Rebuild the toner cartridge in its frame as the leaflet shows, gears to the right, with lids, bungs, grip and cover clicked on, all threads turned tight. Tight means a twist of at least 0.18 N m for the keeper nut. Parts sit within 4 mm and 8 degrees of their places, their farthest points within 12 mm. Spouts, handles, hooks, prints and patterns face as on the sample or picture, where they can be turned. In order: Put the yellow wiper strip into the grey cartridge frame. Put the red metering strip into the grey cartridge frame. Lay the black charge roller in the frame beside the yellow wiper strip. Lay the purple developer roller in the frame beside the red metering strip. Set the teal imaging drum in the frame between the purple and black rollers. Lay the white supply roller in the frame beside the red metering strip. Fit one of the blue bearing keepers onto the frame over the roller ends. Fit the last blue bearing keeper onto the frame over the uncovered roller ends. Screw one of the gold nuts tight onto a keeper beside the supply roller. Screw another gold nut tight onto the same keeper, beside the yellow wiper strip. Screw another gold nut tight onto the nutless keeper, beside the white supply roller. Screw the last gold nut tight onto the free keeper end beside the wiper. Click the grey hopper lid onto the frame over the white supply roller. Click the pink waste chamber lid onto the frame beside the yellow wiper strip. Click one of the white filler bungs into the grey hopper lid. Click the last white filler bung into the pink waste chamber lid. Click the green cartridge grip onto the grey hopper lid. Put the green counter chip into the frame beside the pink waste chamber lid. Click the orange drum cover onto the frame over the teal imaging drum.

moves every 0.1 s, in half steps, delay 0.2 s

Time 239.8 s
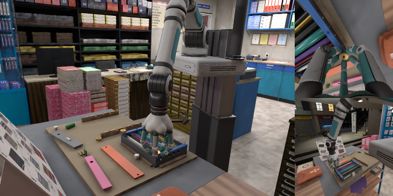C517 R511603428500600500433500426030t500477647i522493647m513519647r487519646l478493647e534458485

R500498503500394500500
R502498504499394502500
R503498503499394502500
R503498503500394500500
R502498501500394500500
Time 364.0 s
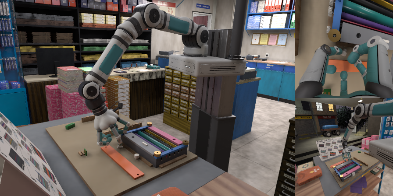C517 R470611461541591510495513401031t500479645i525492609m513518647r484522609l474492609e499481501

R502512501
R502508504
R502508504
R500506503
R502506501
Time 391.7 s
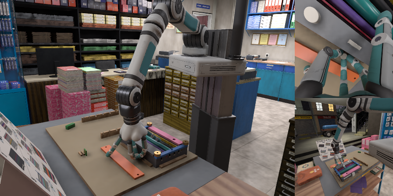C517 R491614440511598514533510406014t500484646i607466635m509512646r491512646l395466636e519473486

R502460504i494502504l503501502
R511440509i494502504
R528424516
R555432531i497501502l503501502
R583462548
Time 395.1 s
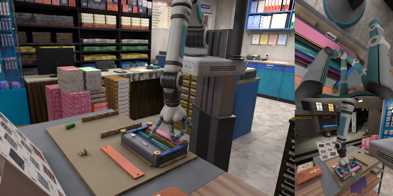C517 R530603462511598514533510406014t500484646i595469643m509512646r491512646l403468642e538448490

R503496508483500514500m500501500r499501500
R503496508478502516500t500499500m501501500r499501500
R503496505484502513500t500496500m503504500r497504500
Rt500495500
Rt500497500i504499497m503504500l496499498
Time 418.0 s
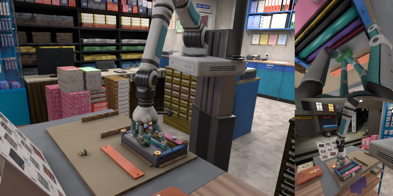C517 R499603449500600499421500439013t500485645i589471645m507513645r492513645l400467640e526452493

R502498504
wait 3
Rt500518489m491486490r509486490
Rt500503499m498497499r502497499
Rt500499500m500501500r500501500
hold
Rt500500499m500500499r500500499
Rt500500499m500500499r499500499
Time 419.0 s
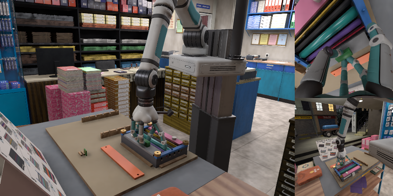C517 R499603449500600499421499439018t500483646i589471645m508515646r491515646l400467640e526452493

R502498501t500497499i502499499m502502499r498502499l499500499
Rr498502500
Rm502502500r498502500
Rt500499501i508497496m502501501l495498496
R500492503t500499501i512496493m502501501r498501501l489496491
R502480501t500498501i513496492m502501501l490497492
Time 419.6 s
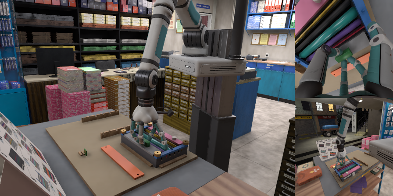C517 R499603449500600499421500439024t500480645i591471644m510517645r489517646l403468642e526452493

R500468500i512496491
R500466500t500499501i510497493l488496490
R500474503i508497494m501500500
R502486501i505498496l491497492
Rl496499496
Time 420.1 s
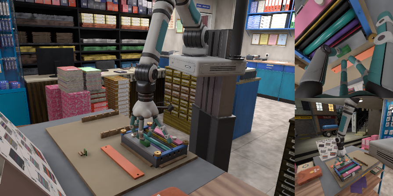C517 R499597448500600499421499439027t500478646i609465632m512518646r488518646l393465635e527448495

hold
R502498504l498499498
Rt500498501m501502501r498502501l496499496
Rt500484505m509513505r491512505l496499496
Rt500460506m523532506r477532506l498499498
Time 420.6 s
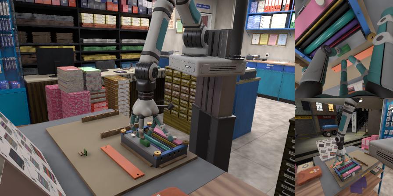C517 R499596448500600499421499439027t500478647i612463630m513518646r487518646l389464631e528447496

Rt500445502m533545502r467545502l498499498
Rt500450495m532543495r468543495
Rt500467493l499500499
hold
Rm504505498
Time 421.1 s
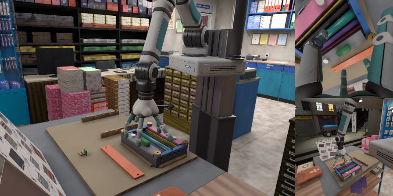C517 R499596448500600499421499439144t500419650i612463630m547564650r453564650l387463629e528447496

hold
Rt500501500
R500490503t500505500m498497500r502498500
R496472502t500508500m496494500r504495500
R477464502t500510500m494492500r506492500
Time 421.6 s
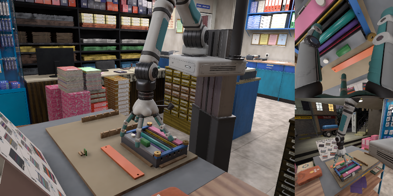C517 R499596448500600499421500439158t500410647i612463630m553573647r447572646l387463629e528447496

R443474501500502500500t500510500m494492500r506492500
R411488500t500509500m494492500r506492500
R393496498500502500500t500507500m494492500r506491500
R391500498500502500500t500505500m493491500r507491500
R392498500t500505500m493491500r507491500
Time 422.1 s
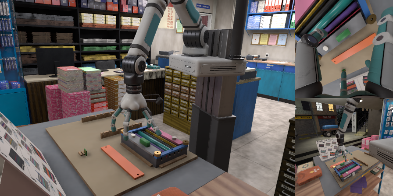C517 R485590448500600499420500440134t500425647i612463630m544561647r456561647l387463629e524447499

R391498501500502503500t500506500m493491500r507491500
R391502501500504503500t500507500m494491500r507491500
R395516499500504500500t500508500m493491500r507490500
R403538499t500508500m493491500r507490500
R421558500500502503500t500509500m493490500r507490500
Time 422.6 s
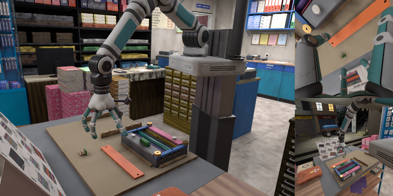C517 R455591447500600500419500442106t500434647i612463630m535548647r466547647l387463629e510458501

R449574501500502503500t500508499m493490497r507490496
R473576501t500508500m493490493r507490492
R492560501t500509500m493491490r507491489
R499534502t500510500m494491488r506492489
R502516501t500511496m494492492r506492493
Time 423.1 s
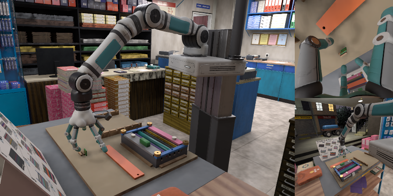C517 R439609446501600500418501443072t500447647i612463630m524532642r477531641l387463629e500481499

R502506501t500511492m494492496r506492497
Rt500511489m494491499r506491499
Rt500511490m493491500r506491500
Rt500511494m494491500r503496500
Rt500509497m497495500r503496500
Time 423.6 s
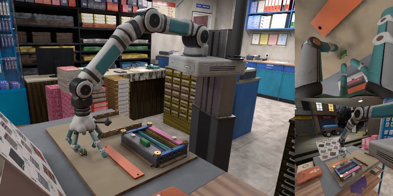C517 R439613446500600500418500443040t500465637i612463630m514520633r486519633l387463629e499486499

Rt500507499m498497500r503496500
Rt500505499m499498499
Rt500506500
Rt500506500
Rt500505500
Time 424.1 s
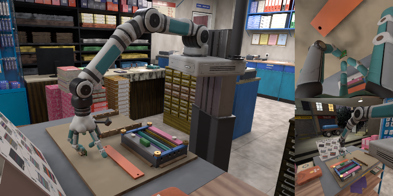C517 R439613446500600500418500443021t500477633i612463630m510513633r491513633l387463629e499485499

Rt500501499m499499499r500499499
Rt500504497i499500501m497497498r502497497l503501503
Rt500502500i501500499m499500500r500501500l501500500
Rt500503499i500501500m499499499r502498499l501500501
Rt500500501i501500499m501502501r499502501l499499499
Rt500500501i502499498
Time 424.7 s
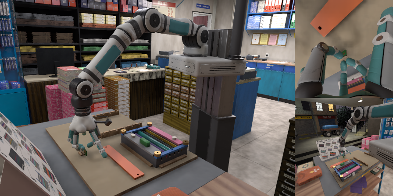C517 R439613446500600500418500443013t500484631i612463630m508511631r492511631l389464630e499485499

hold
hold
R500504506500498500500i501500499
R499512507500496500500
R499514507
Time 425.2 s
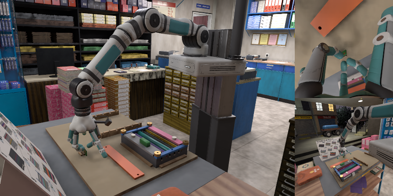C517 R439613446500600500418500443015t500484632i613463629m509512632r491513632l387463629e499485499

R502510504
R500504503i502499498
hold
hold
Ri500500499
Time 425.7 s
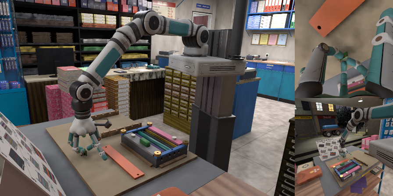C517 R439616447500600500419500441015t500484633i611464631m509513632r491513632l387463629e498488499

Rt500502500m500499500r501499500
Rt500505500m498496500r503496500
Rt500505500
Rt500505500m497496500r503496500
Rt500505500m497496500r503496500
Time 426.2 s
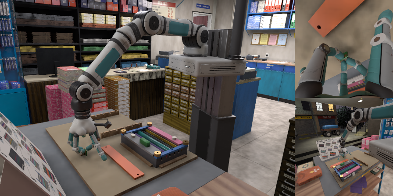C517 R439616447500600500419500441010t500487633i609465633m508511632r492511633l387463629e498488499

Rt500505500m497496500r503496500
Rt500500499m499500499r501499499
R503498503t500502497i504499497m498499497r502498497
Rt500504496i501500499m497497496r503497496l503501503
Rt500506496i497501502m496496496r504496496l507503506
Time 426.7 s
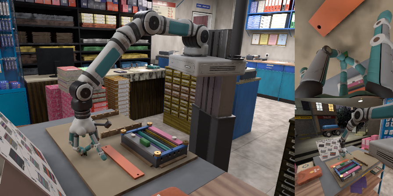C517 R439616447500600500419500441004t500491633i608465633m507508634r493508634l387463629e498488499

Ri494502505r504496496l507503506
R500494503i494502505l506502505
R500488503i494502505l506502505
R503470503i494502504l506502504
R507448504i494502504l506502504
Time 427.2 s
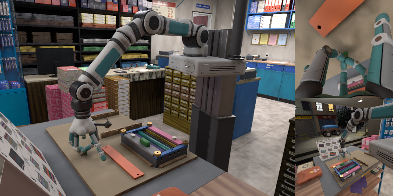C517 R439615447500600500419500441003t500492632i604466637m507508633r494508633l395466636e498488499

R523424510499498502500
R544412517i495502503l505502503
R573424526l505502503
R596450535499500502500i496501502l505502503
R608476540i496501502l504501502
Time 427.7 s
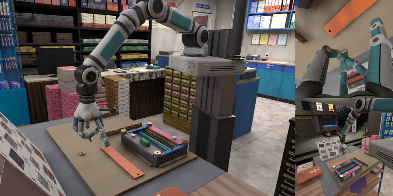C517 R445599449499600499420499441003t500492632i596469642m507508633r494508633l403469641e502471501

R614490540499498502500
R615498541i497501501l503501501
R615498541499498502500i497501501l503501501
R615500541l503501501
R615498541499500502500i498500501
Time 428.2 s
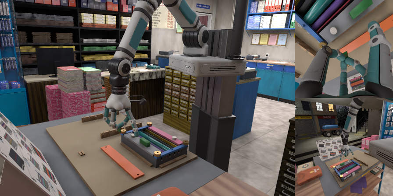C517 R471594458497600498420496440003t500492632i592470644m507508633r494508633l408470644e515449504

R615498541
R615498541499498502500
R615498541
R608500540497500500500
R582508531
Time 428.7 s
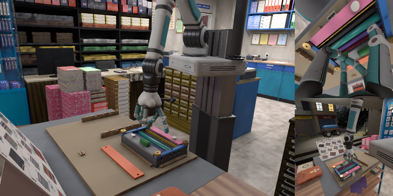C517 R505594469494600496421493439003t500492632i589471645m507508633r494508633l411471645e529438504

R551516520
R538520514
R535520514500498500500
R529520512
R516524509
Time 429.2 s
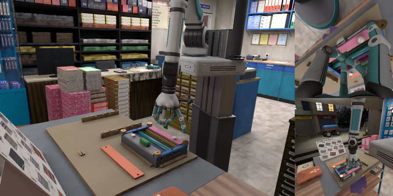C517 R522598475494600495421493439003t500492632i589471645m507508633r494508633l411471645e537436502

R506526505
R503522503
R503514503
hold
R502500504
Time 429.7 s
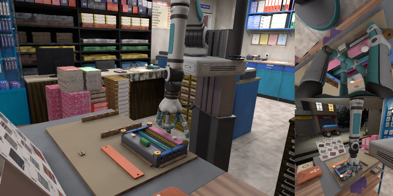C517 R525604476495600496421494439003t500492632i589471645m507508633r494508633l411471645e537441497

hold
hold
hold
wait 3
R500502506
R499504507499498504500
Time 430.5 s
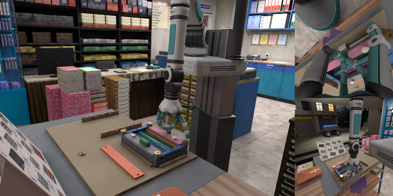C517 R526604476495600496421493439003t500492632i589471645m507508633r494508633l411471645e537441496

R498504506e502504494
R500504506497498503500
R502512501
R502524504
R502514504
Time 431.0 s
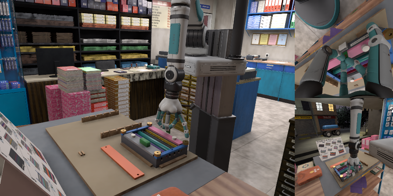C517 R525604477493600496422492438003t500492632i589471645m507508633r494508633l411471645e537441497

R500510503
R502510504
R502510504
R502508501
R502506501
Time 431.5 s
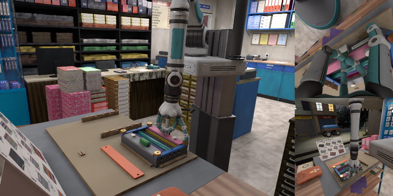C517 R525608477493600496422492437003t500492632i589471645m507508633r494508633l411471645e536445494

hold
hold
R500500503
hold
R500500503500500500500
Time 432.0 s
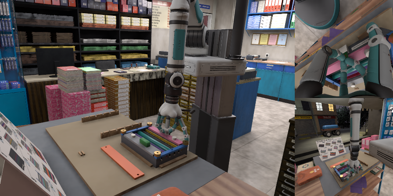C517 R525609477493600495422491438003t500492632i589471645m506508632r494508632l411471645e536445493

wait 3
Rt500502498m498498498r502498498
Rt500500499m500499500r500499500
Rt500499500m500501500r500501500
Rt500499500m501501500r499501500
Rt500499500m501502500r499502500
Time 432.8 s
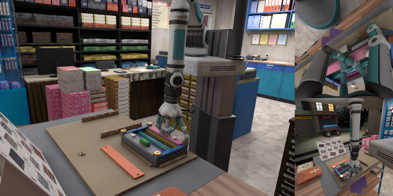C517 R525608477493600495422491437004t500491632i589471645m506508632r494508633l411471645e535445493

Rt500498500r499502500
Rt500496500m502503500r498503500
Rm501502500
Rt500497500i506498497l494498497
hold
R502494504
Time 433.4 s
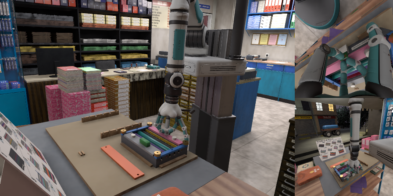C517 R525609477493600495422491437011t500487632i589471645m509511632r492511632l411471645e535445493

R503482505
R506480505i508498495l492497495
R506490505501500498500i513496492l487496492
Ri513496491l486495490
Ri511497492r501500500l490497492
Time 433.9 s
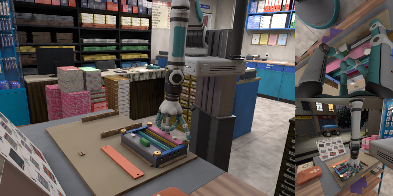C517 R526606477493600495422491438013t500486633i598468641m509511632r491512632l402468640e536443495

R500498503i507498494
Rl498499498
Ri503499497l495498495
hold
hold
